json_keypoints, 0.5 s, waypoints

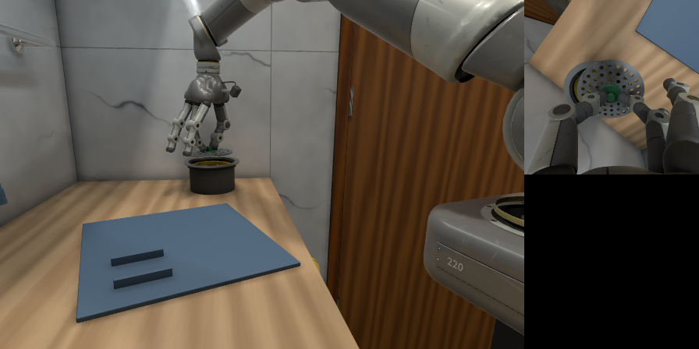R 284 -691 138, 3 -3 -100, 86 51 0, 17, tips 0 -19 175, 30 95 176, 0 21 178, -30 98 175. Base. Camera 463 189 262, -34 -91 -23, -94 35 0
{"arm": {"points": [280.5, -687.0, 257.7, 267.8, -700.4, 137.7, 299.3, -681.6, 137.9], "thumb": [0.0, -19.4, 175.3], "index": [30.3, 95.0, 175.9], "middle": [0.0, 20.6, 178.2], "ring": [-30.3, 98.2, 175.2]}, "base": [0.0, 0.0, 0.000]}

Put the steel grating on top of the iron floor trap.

{"arm": {"points": [264.8, -720.8, 238.4, 258.6, -731.6, 118.5, 277.5, -720.3, 118.6], "thumb": [0.0, -2.5, 168.4], "index": [30.3, 95.0, 175.8], "middle": [0.0, -8.0, 165.0], "ring": [-30.3, 98.3, 175.2]}}
